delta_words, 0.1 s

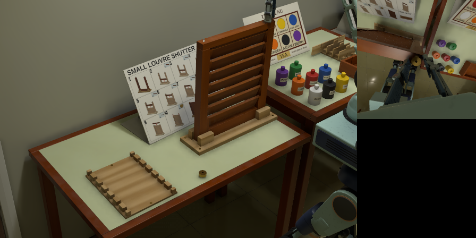R 344 715 1804, 1 100 -1, 39 0 92, 40. Base. Camera 1169, 0 55 84, 100 -1 0

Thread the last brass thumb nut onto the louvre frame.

R up 8 B500500500
